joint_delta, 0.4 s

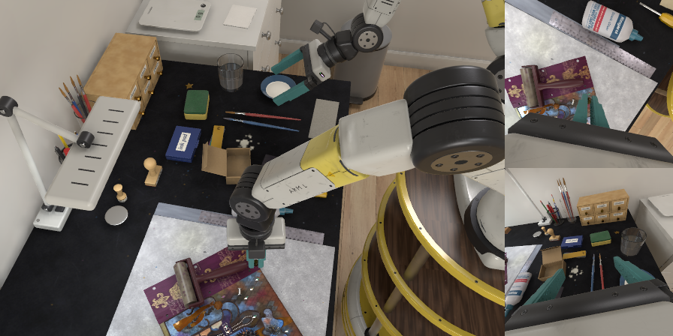R joints 31 29 12 137 -26 -35 -10, 608 -231 153, 77 16 -62, 20 -98 0, 110. L joints 20 39 12 106 -27 37 -66, 583 251 85, 0 0 -100, -98 -20 0, 9. Camera 508 679 993, 11 -59 -80, -98 -18 -1

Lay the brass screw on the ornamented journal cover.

R499500500500501500499500 L549517488510486465459497
